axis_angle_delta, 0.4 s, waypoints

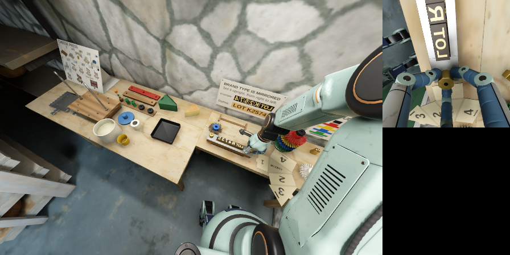R 359 -51 70, 0 0 -100, 61 -79 0, 20, tips 0 -18 146, 16 6 146, -16 10 145. Base. Camera 41 223 717, 53 9 -84, 16 -99 0

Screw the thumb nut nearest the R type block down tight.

position: -0.1 -0.3 0.0; rotation: 0.00 0.00 -1.00 55.5; gripper: 0.6; thumb: 0.0 0.8 -0.3; index: -1.7 -0.2 -0.7; middle: 1.0 -0.8 -0.5
base: 0.0 0.0 0.0
